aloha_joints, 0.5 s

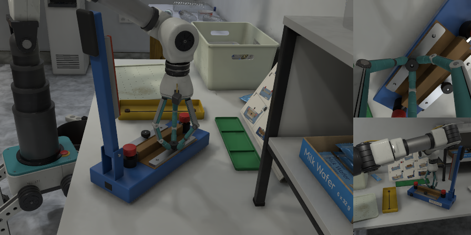R joints 65 109 -92 102 93 -60 -129, 243 -725 776, 0 0 -100, -50 86 0, 19, tips 0 -16 199, 14 7 199, -15 9 199. Torso joints 315. Base. Camera -184 -1440 1282, 46 76 -45, 87 -50 4
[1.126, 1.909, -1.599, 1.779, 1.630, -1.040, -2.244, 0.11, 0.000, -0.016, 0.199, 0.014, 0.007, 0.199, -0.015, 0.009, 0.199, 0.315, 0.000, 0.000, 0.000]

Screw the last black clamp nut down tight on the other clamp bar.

[1.116, 1.910, -1.596, 1.784, 1.633, -1.031, -0.967, 0.03, 0.000, -0.006, 0.196, 0.000, 0.000, 0.194, -0.002, 0.000, 0.194, 0.315, 0.000, 0.000, 0.000]
